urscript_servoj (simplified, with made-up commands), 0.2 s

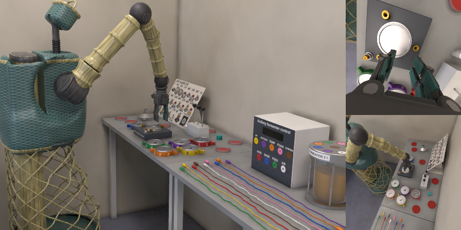R joints 141 8 20 117 -35 -33 -43, 640 -101 120, 0 0 -100, 100 -7 0, 46. Torso joints 570. Base. Camera -618 -2487 780, 48 85 -23, 87 -49 2
servoj([2.4664, 0.1359, 0.3544, 2.0476, -0.6175, -0.5682, -0.7570])
rq_move(149)
set_torso([0.570])
set_base([0.000, 0.000, 0.0000])

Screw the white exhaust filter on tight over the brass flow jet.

servoj([2.4515, 0.1049, 0.3406, 1.9891, -0.5482, -0.5762, -0.6621])
